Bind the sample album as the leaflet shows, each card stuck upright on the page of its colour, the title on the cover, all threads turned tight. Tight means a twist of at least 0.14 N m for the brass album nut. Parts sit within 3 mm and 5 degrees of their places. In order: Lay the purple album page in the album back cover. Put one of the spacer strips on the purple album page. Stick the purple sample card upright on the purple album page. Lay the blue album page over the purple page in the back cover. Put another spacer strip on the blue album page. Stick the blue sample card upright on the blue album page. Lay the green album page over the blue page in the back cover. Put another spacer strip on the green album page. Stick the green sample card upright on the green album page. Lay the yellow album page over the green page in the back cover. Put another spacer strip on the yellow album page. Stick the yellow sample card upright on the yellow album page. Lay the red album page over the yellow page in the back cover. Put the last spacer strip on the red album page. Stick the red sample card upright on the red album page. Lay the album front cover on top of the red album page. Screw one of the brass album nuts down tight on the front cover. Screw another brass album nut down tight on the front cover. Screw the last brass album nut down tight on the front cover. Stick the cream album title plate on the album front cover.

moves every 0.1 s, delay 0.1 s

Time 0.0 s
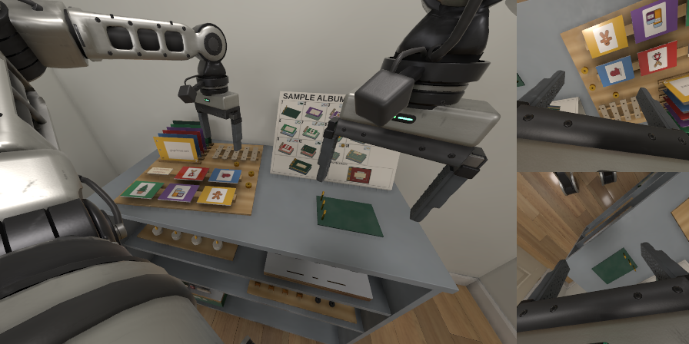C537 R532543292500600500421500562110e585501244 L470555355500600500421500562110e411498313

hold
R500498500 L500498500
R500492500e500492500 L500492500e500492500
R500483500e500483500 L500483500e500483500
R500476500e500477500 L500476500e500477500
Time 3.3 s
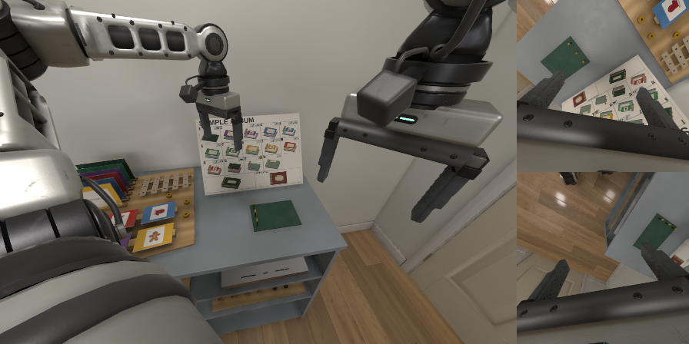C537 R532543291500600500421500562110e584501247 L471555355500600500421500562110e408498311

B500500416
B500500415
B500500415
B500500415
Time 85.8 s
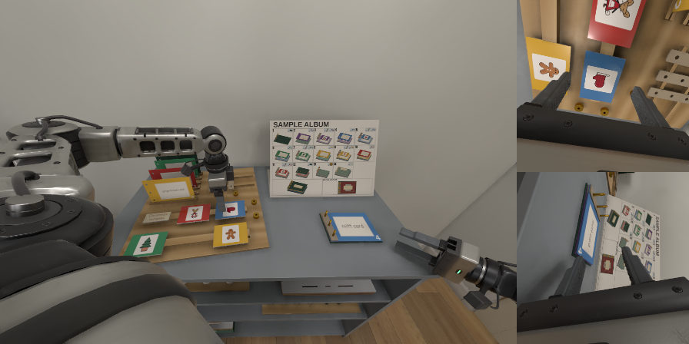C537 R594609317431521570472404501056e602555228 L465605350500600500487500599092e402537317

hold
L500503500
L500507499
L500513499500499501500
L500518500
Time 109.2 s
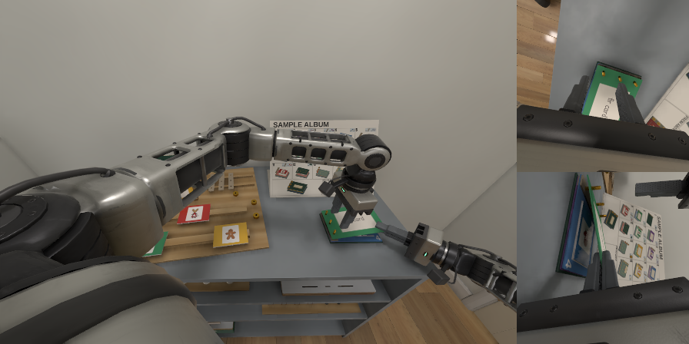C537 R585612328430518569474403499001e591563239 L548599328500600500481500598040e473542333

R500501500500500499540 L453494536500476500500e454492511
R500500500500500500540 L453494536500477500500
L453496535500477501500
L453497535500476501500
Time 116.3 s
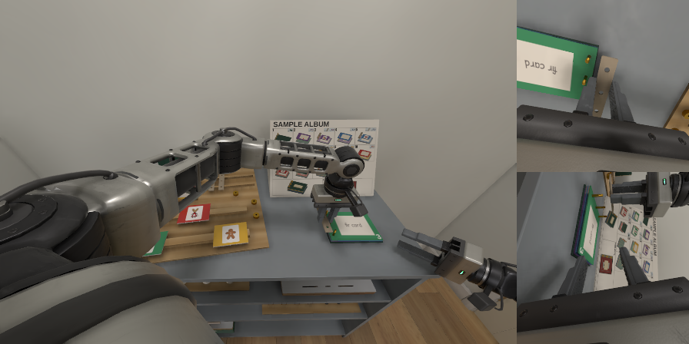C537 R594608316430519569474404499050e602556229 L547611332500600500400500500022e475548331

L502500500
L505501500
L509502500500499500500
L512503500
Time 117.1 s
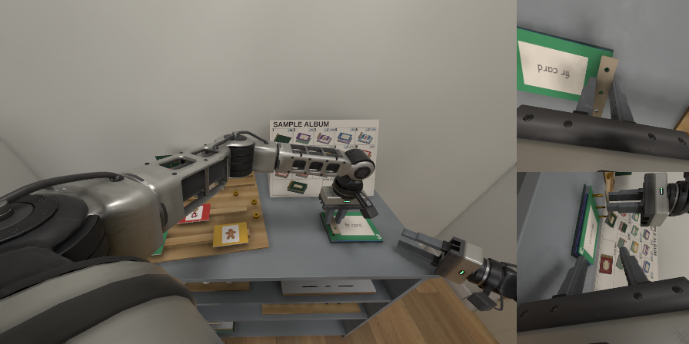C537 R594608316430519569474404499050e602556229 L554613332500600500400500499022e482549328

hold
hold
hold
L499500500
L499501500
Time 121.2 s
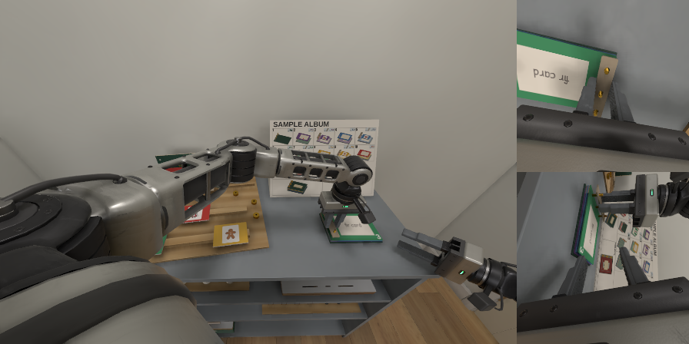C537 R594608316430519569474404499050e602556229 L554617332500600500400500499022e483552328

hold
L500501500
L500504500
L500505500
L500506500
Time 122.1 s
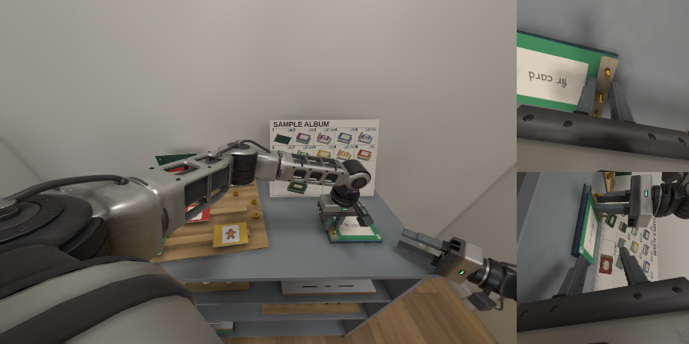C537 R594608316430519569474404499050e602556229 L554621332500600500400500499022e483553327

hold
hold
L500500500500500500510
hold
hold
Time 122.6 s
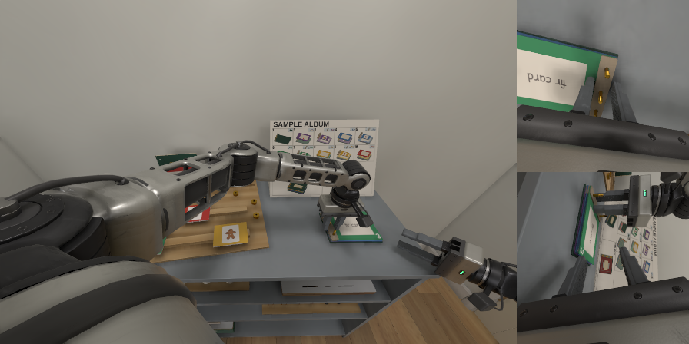C537 R594608316430519569474404499050e602556229 L554621332500600500400500499032e483553327

hold
L500497500
L500491500
L499482500
L495474499500501500500
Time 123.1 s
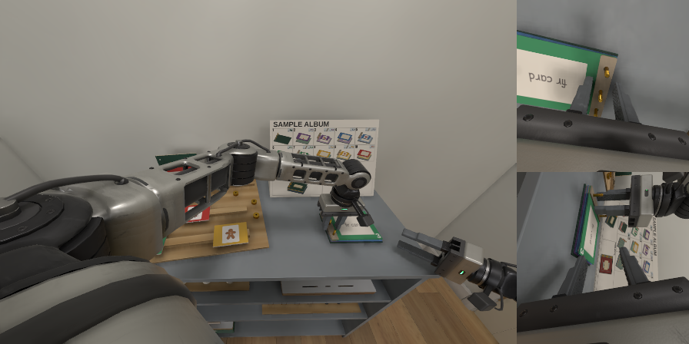C537 R594608316430519569474404499050e602556229 L554617332500600500400500499032e482552328

L483475498500505500540
L465483497500510500540
L451491495500514501540e451491516
L443496494500516501524
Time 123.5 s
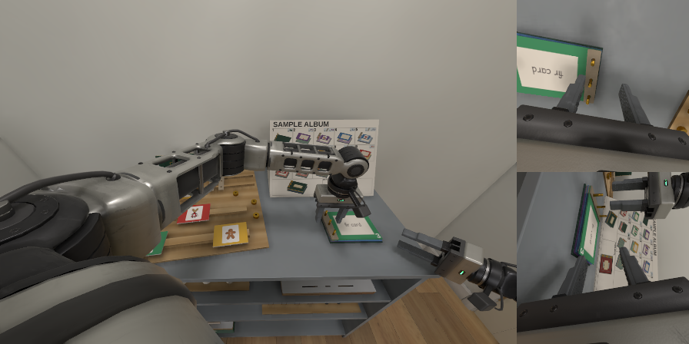C537 R594608316430519569474404499050e602556229 L541609331500600501401500512077e469548333

L440498493499517501500
L439499493499517500500
L439499493499517500500
L439499493500517501500
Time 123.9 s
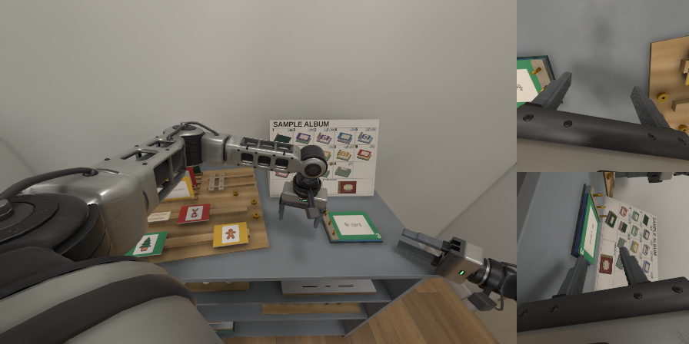C537 R594608316430519569474404499050e602556228 L519608329501600500406500533092e444546335

L439499493500517501500
L439499493499517501500
L439499493499517501500
L439499493499517501500
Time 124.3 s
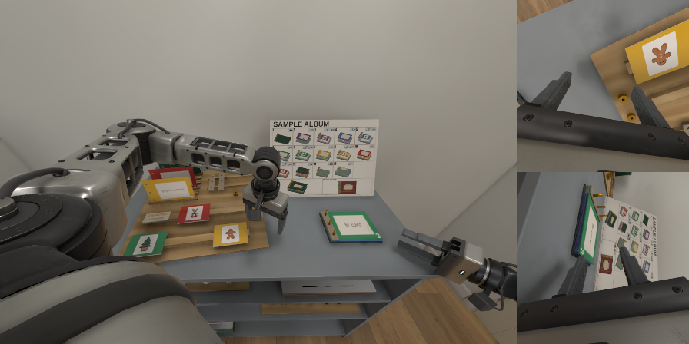C537 R594608316430519569474404499050e602556229 L493607326500600500417500555092e418541328

L440499494500517500500
L440499494500517500500
L440498493500517501500
L440498493499517501500
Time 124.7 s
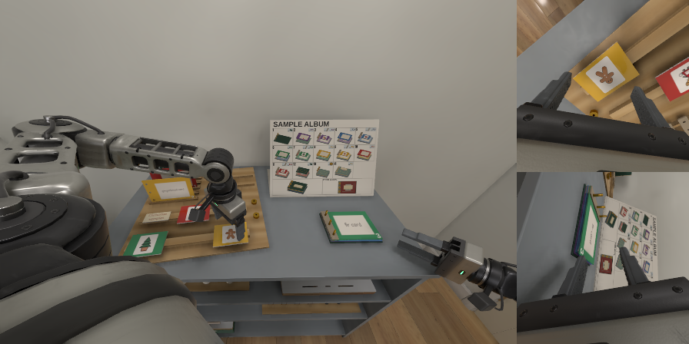C537 R594608316430519569474404499050e602556229 L464607323500600501435500576092e396533310

L440498493499517501500e461477442
L439498493500517500500
L440498494500518500500
L439499494500518501500
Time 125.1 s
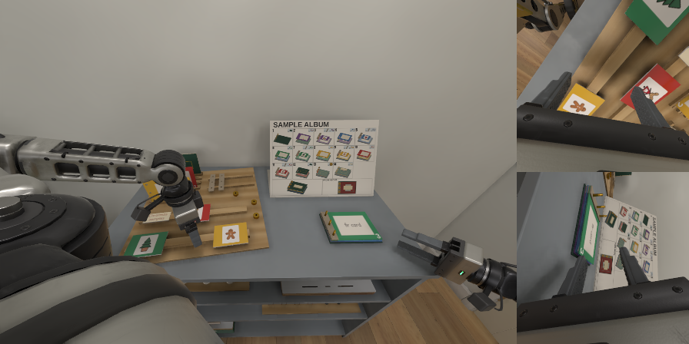C537 R594609316430519569474404499050e602556229 L439606320500600500456500590092e382524285

L442498494500517501500e491480446
L446498494500515500500e496484453
L453498495500513500500e500488465
L462499496500511501500e501491475
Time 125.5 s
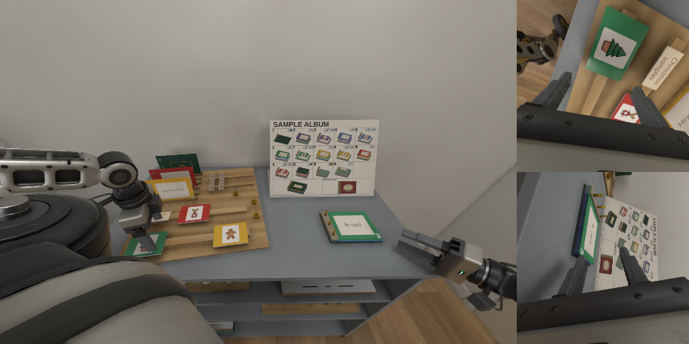C537 R594609316430519569474404499050e602556229 L416605317500600500477500597092e380516265

L473499497500509501500
L483500498500506500500
L491500499
L496500500
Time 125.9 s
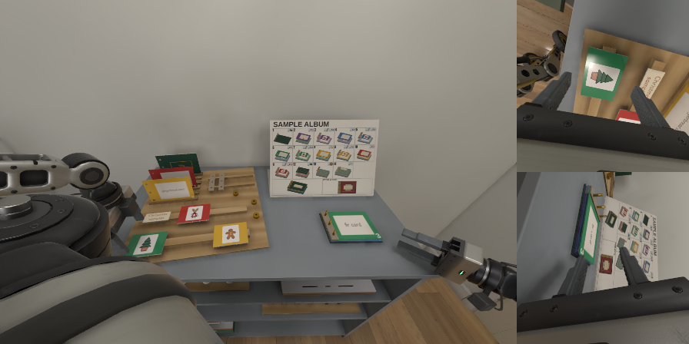C537 R594608316430519569474404499050e602556229 L407605316500600500486500599092e380514260

hold
hold
hold
L501503500
L500507500
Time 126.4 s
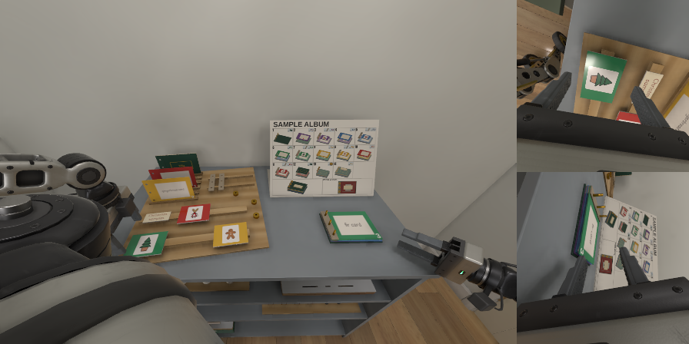C537 R594608316430519569474404499050e602556229 L407605316500600500486500599092e380514260

L500513501
L500518501
L500521501499501500500
L500521501
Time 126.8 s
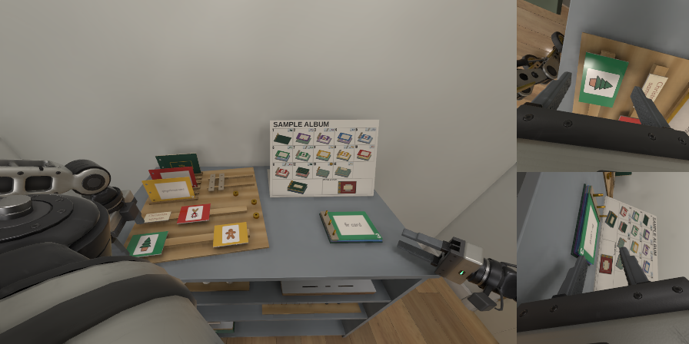C537 R594608316430519569474404499050e602556229 L407612317500600500486500599092e380516264

L500518501
L499513500e499507506
L500509500
L500505500
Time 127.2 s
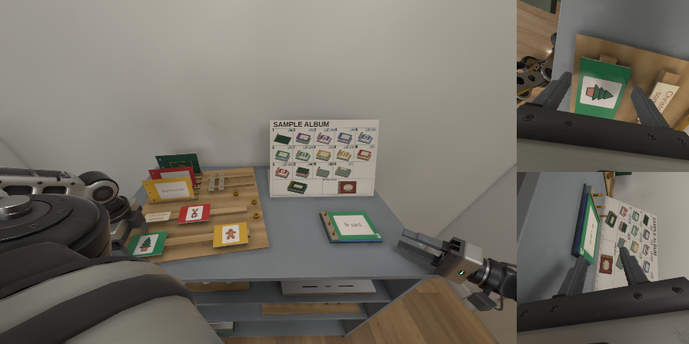C537 R594609316430519569474404499050e602556229 L407618317500600499487501599092e379519268

L500502500
hold
L500500500500500500479
hold
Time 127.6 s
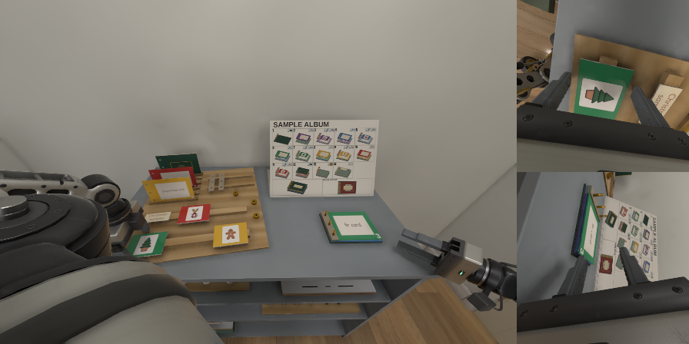C537 R594609316430519569474404499050e602556229 L407619317500600499487501599089e379519268

hold
hold
L500500500500500500496
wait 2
L500494500
L501486501
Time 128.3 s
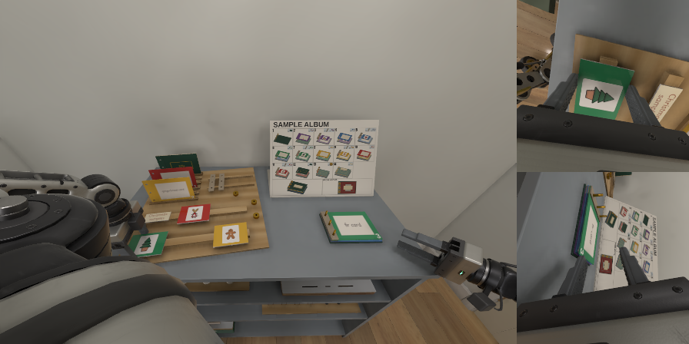C537 R594609316430519569474404499050e602556229 L407618317500600499487501599073e380519268

L507478501
L515476501
L532483504e500503509
L547492506500501500500e500511525
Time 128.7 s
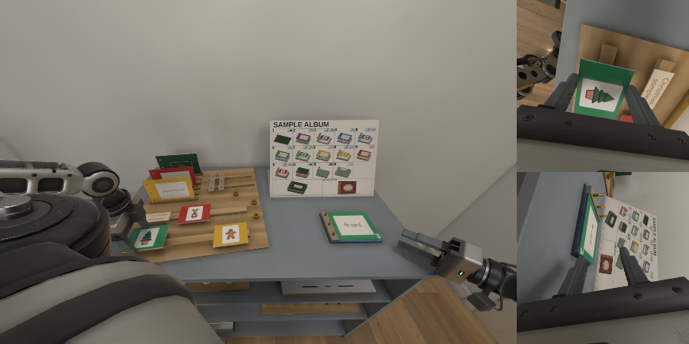C537 R594609316430519569474404499050e602556229 L417609318500600499487501599073e380517267

L556498507e503516540
L559500507500502500500e507518549
L560501507
L560501507500501500500
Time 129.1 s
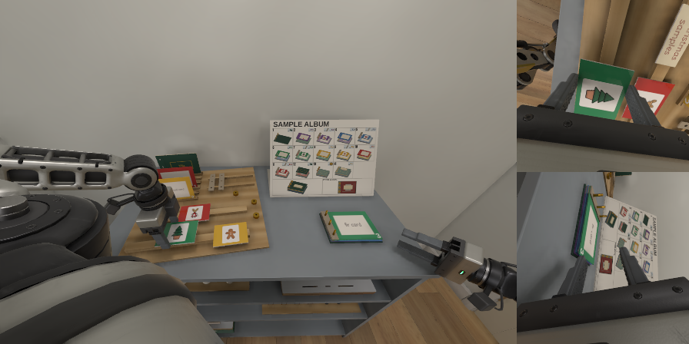C537 R594608316430519569474404499050e602556228 L439609321499600499489501599073e383524287

L560500508501501500500
L560500508
L559500507500501499500
L559500507
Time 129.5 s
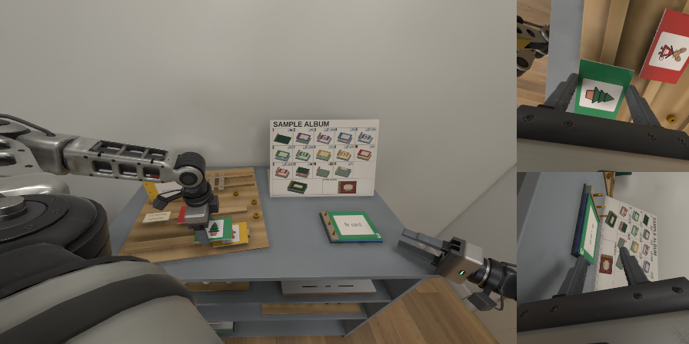C537 R594608316430519569474404499050e602556228 L464609324499600500490500600073e396534311

L560500507500502500500
L560500507e554515540
L560500507e556510534
L559500507500501499500
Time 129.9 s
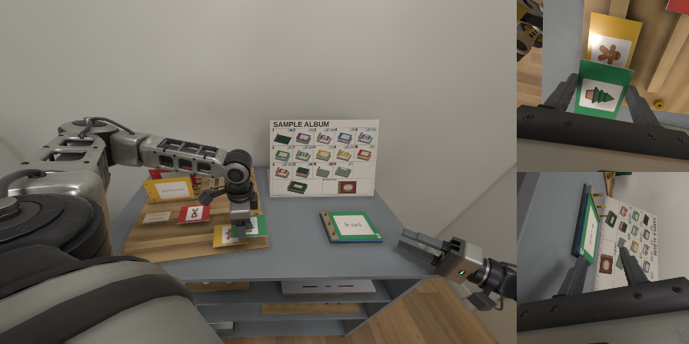C537 R594608316430519569474404499050e602556229 L493609327499600500492500600073e419541328

L559500507500502499500
L560500506
L560500506501502500500
L560500507
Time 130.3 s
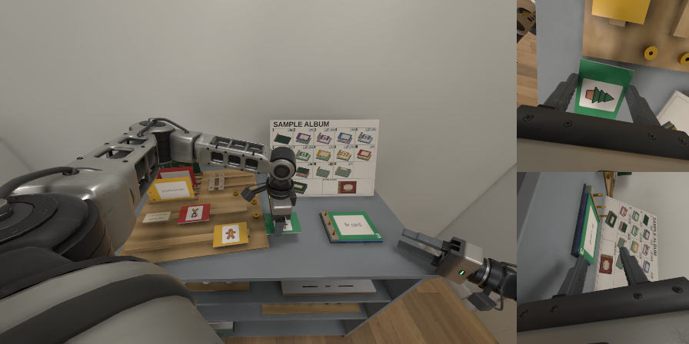C537 R594608316430519569474404499050e602556228 L518609330499600500495500600073e444545335

L560500507
L559500507500502499500
L559500507
L559500507e557497487
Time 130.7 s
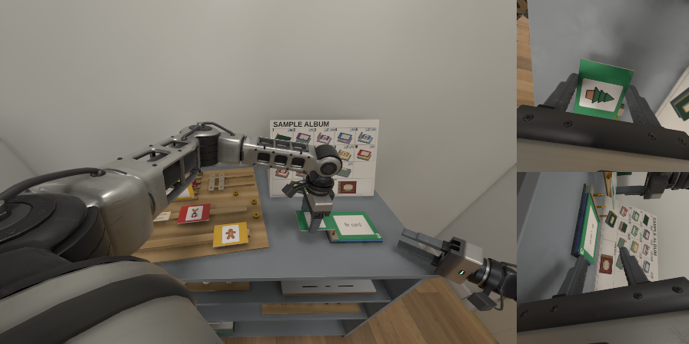C537 R594608316430519569474404499050e602556228 L543609332499600499496501600073e469547334

L555500507501501499500
L550499507501502499500
L541500506
L532500505
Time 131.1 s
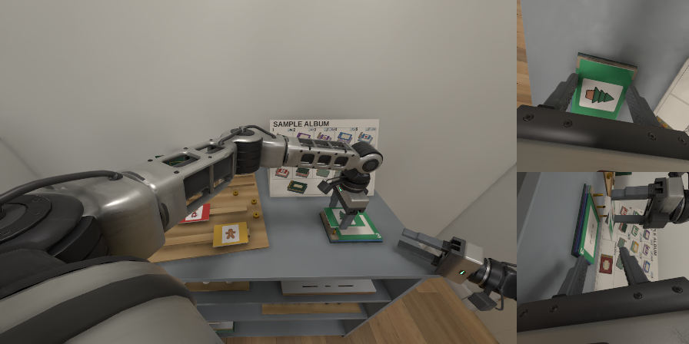C537 R594608316430519569474404499050e602555228 L561609335499600499498500600073e490545325

L521500504
L512500502
L505501501
L502500501
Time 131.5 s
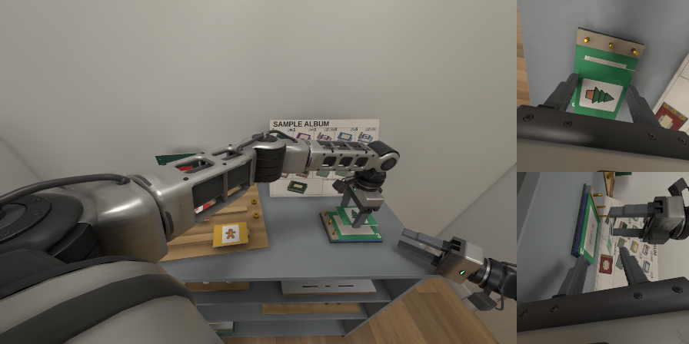C537 R594608316430519569474404499050e602555228 L568609335500600500498500600073e497545320

hold
L500500500
L500501500
L501505500
L502510500500500501500
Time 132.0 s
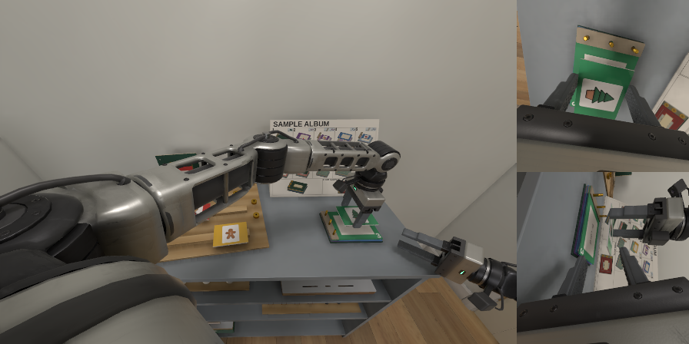C537 R594608316430519569474404499050e602555228 L568610336500600500498500600073e498546320

L503516500
L503519500
L502519500
L501516500
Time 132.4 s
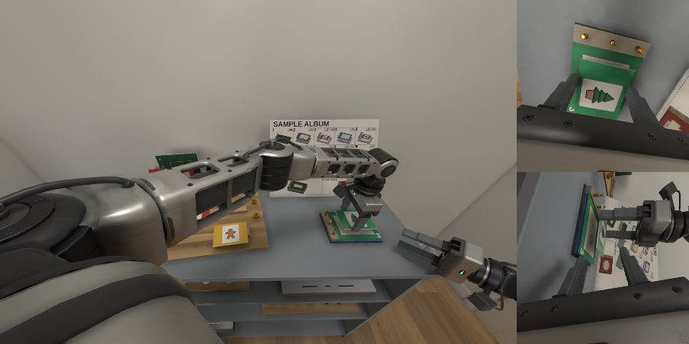C537 R594608316430519569474404499050e602555228 L569616336499600500498500600073e501549316

L501511500
L500508500
L500506500
L500504501
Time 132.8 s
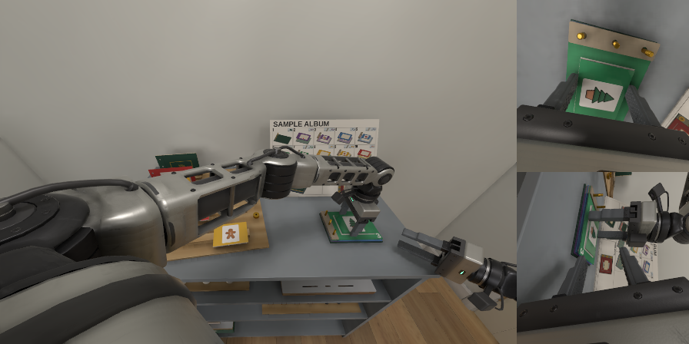C537 R594608316430519569474404499050e602555229 L569621336499600500498500600073e502551315

hold
hold
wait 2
L500502501501500500514
hold
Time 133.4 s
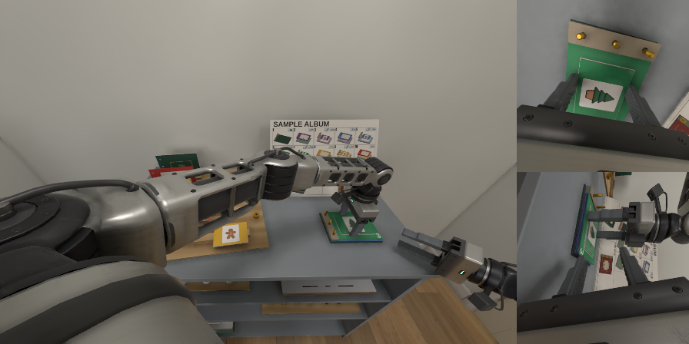C537 R594608316430519569474404499050e602556229 L569621336499600499498501600075e502551315

hold
hold
L499501501
L499497501
L500493501500500501474
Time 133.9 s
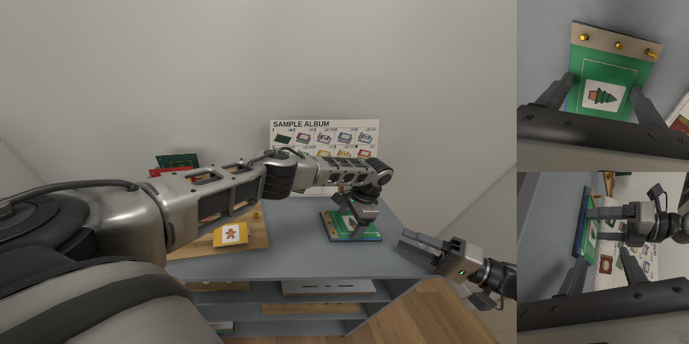C537 R594608316430519569474404499050e602555228 L569620336499600500498500600087e501551315

L505493500
L509496499500500500460
L507500499500500500475
L503502501
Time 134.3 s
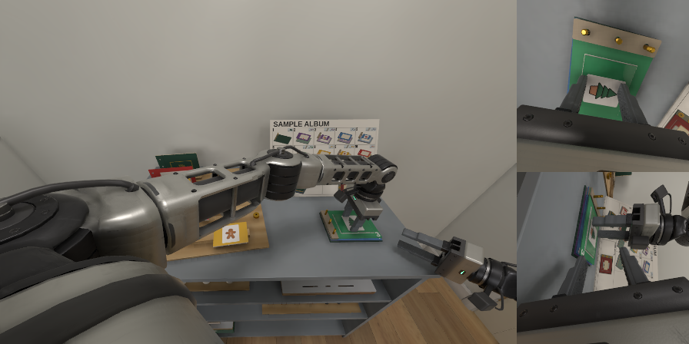C537 R594608316430519569474404499050e602555228 L571619336499600500498500600036e505550312

L500505501
L500506500
L500505499
L500504499
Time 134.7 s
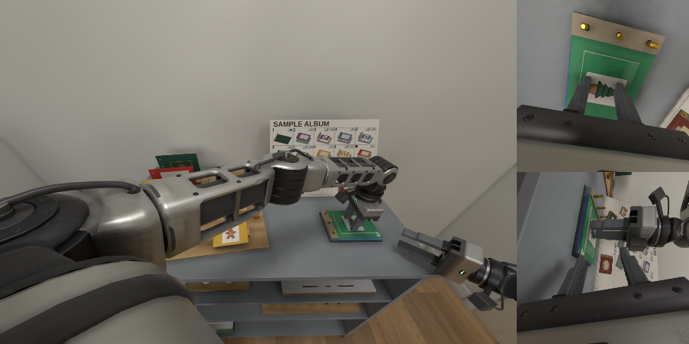C537 R594608316430519569474404499050e602555229 L572620336499600500498500600036e506551311

hold
hold
L500500499
L500495499
L500488500
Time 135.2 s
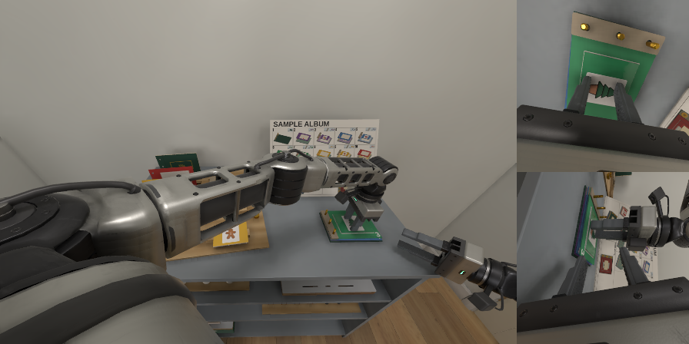C537 R594608316430519569474404499050e602555228 L571619335499600500498500600036e505550312

L499483501500500500487
L493477502e486488516
L484473503e475485526
L467475506
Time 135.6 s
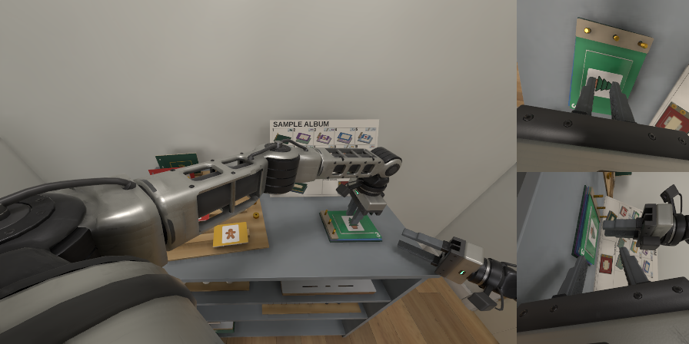C537 R594608316430519569474404499050e602556229 L568610336499600500498500600023e499546319

L452481507500499500500
L445484510
L443485510499499500500
L443485509499499500500e441492519
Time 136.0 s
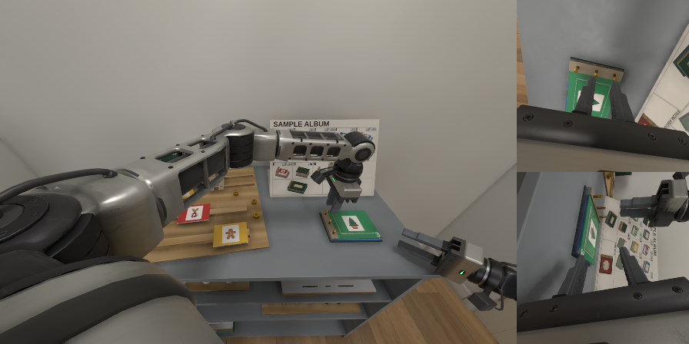C537 R594608316430519569474404499050e602556228 L547603340500600500497500600023e475543332

L443485509499498500500e444489514
L443485510
L443486510500499501500
L443486510500499501500
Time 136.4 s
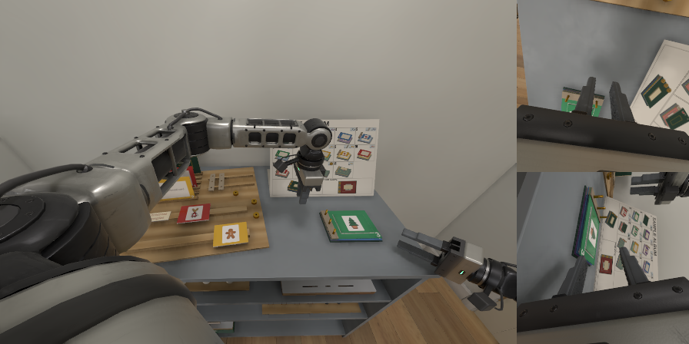C537 R594608316430519569474404499050e602556228 L523596344500600500495500600023e451539336

L442487510
L442488510499499500500
L443488510500498500500
L443490510
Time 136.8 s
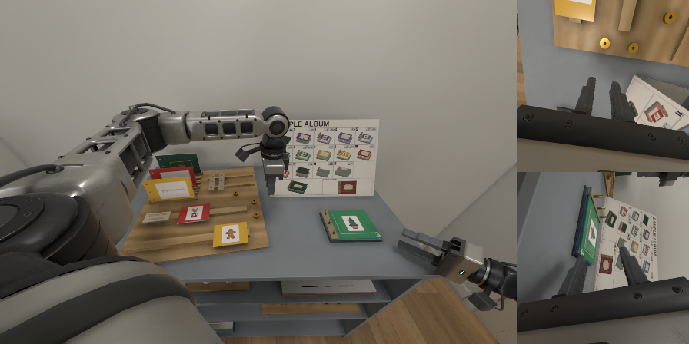C537 R594608316430519569474404499050e602556228 L495590349500600501493499600023e428537332

L442491509500499501500
L442491509499499501500
L442491510499498500500
L443491510
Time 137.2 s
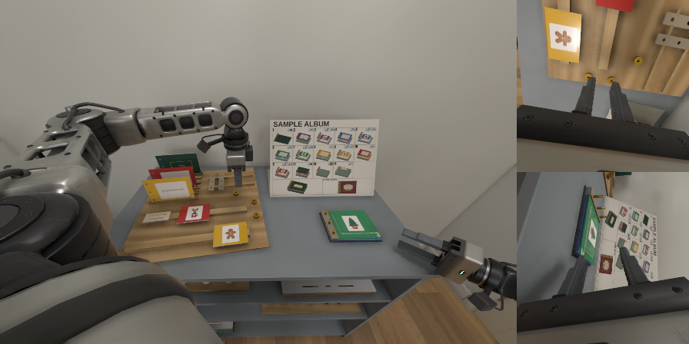C537 R594608316430519569474404499050e602556228 L474587352500600500491500600023e408534322

L443492510500499500500
L443492510
L442491510500499501500
L442491509500498501500
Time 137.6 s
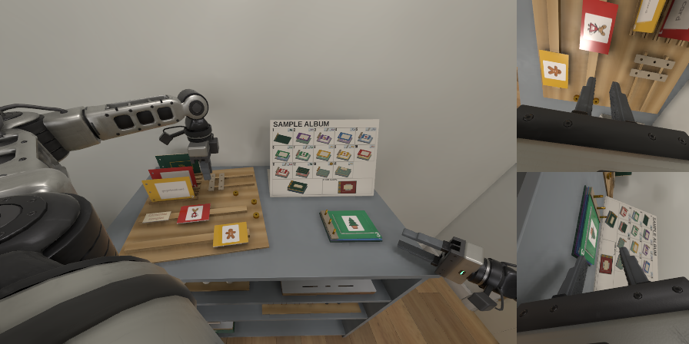C537 R594608316430519569474404499050e602556228 L449583356500600500490500599023e395532309

L442491509
Re500501500 L442491510500499500500e484500476
L443492510500499500500
L444493510
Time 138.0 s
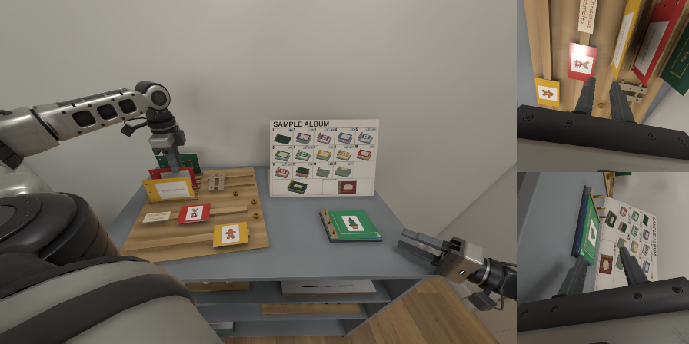C537 R594608316430519569474404499050e602556228 L421579361500600500488500599023e388531299

L447496509500499501500
L464509506500498500500
L482522503
L494518501
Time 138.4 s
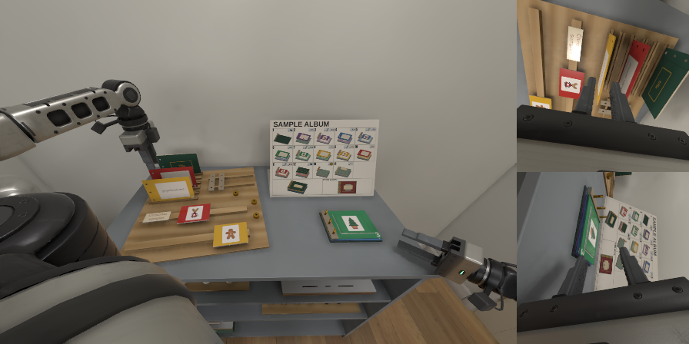C537 R594608316430519569474404499050e602556228 L409583363500600500486500599023e386530295

L499507500
hold
hold
L502503501
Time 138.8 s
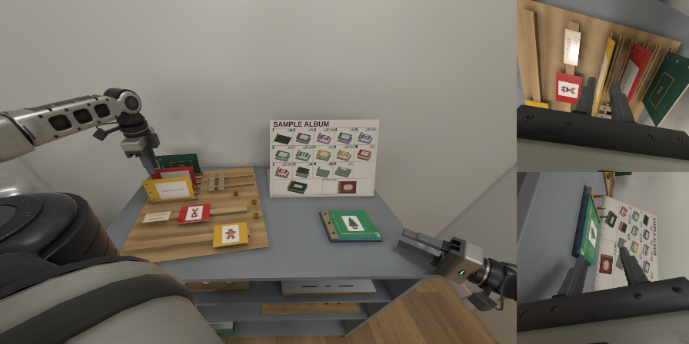C537 R594608316430519569474404499050e602556228 L408585363500600500486500599023e386530295

L504507502
L508513503
L510518504
L511521504
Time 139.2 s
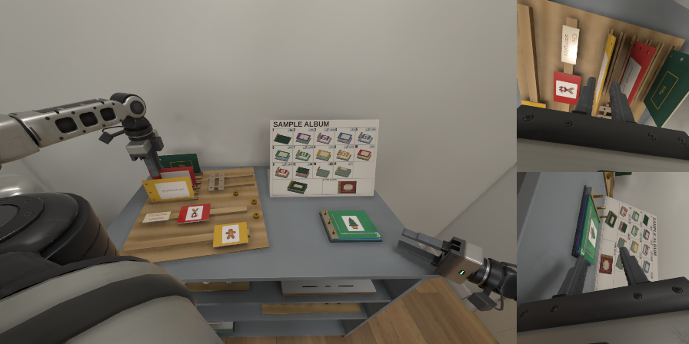C537 R594608316430519569474404499050e602556228 L411590364500600500486500599023e387530297

L509521503501500500500
L505519502
L502517501
L501513501
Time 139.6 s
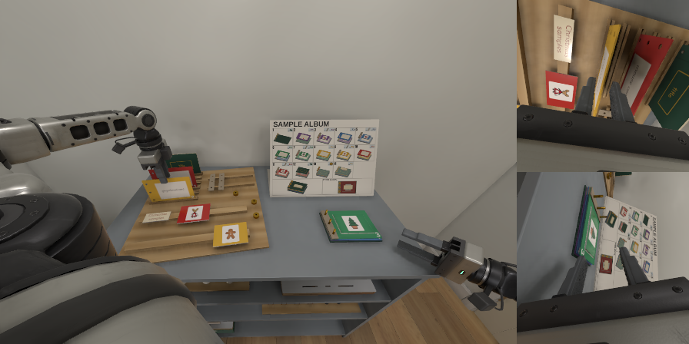C537 R594608316430519569474404499050e602556228 L414598365500600501486499599023e388530299

L500508500
L500504500
hold
L500500500
